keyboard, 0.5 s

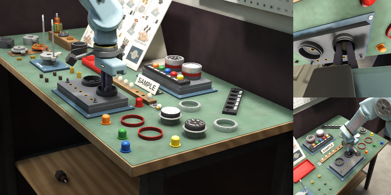R -96 449 1233, 1 100 0, 53 -1 -85, 10. Camera 496, 1 36 93, 100 -3 0

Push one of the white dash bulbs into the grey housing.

> a1 f7 x10
